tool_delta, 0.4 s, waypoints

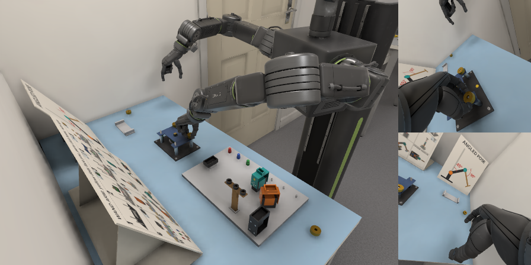R -134 406 999, 0 100 0, -96 0 -29, 42, tips 13 2 105, 12 76 106, 5 37 62, -8 34 56, -18 33 50. L -52 506 704, 0 100 0, 72 0 -69, 12, tips 12 -30 103, 20 -59 106, 4 -49 104, -8 -35 48, -18 -34 44. Base. Camera 557, -2 57 82, 100 4 0

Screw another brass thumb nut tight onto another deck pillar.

R499499500500500500501t500500500i500500500m500500500r500500500l500500500 L504498499501500543489t501478490i497525491m501507496r500500500l500499499 B500500500
